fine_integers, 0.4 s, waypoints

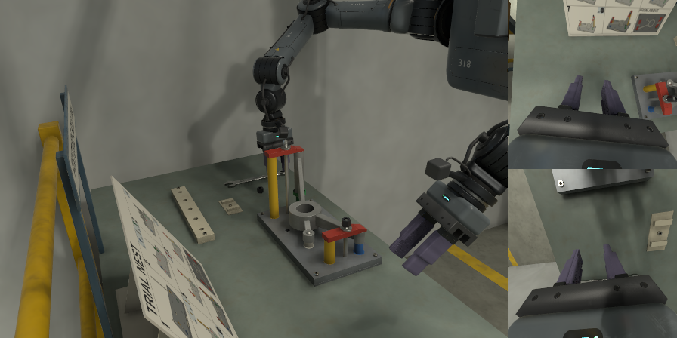R 449 -366 80, -1 10 -99, 100 6 0, 41. L 510 246 179, 65 -17 -74, -25 -97 -1, 37. Camera 919 677 587, -32 -86 -40, -92 38 -6
44943,-36556,8001,-21058,-22263,-1071,4109,50971,24622,17871,28290,-3687,10911,3714

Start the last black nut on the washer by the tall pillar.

49326,-40091,6001,-21591,-22841,-61,4109,51055,24609,17906,28287,-3692,10906,3623
